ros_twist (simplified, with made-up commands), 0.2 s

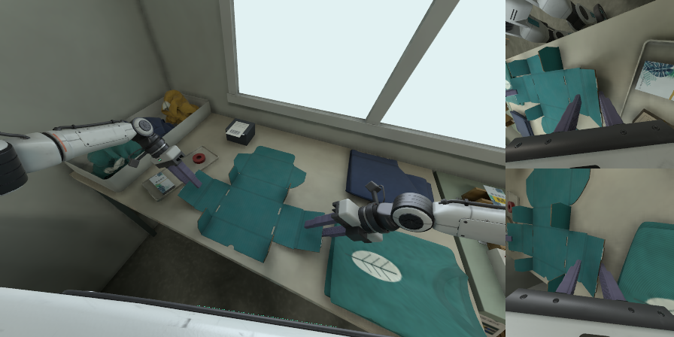R 382 -164 45, 14 50 -85, -23 -82 -52, 43. L 506 282 46, -14 -51 -85, 23 82 -52, 43. Base. Head 7 49. Camera 148 9 581, 66 8 -75, 12 -99 0

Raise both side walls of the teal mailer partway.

right_twist: {linear: {x: 0.010, y: 0.030, z: 0.008}, angular: {x: 0.19, y: -0.02, z: 0.01}}
right_gripper: {position: 0.020}
left_twist: {linear: {x: -0.008, y: -0.029, z: 0.005}, angular: {x: -0.19, y: 0.05, z: 0.00}}
left_gripper: {position: 0.020}
cmd_vel: {linear: {x: 0.000, y: 0.000}, angular: {z: 0.00}}
head: {pan: 0.00, tilt: 0.00}
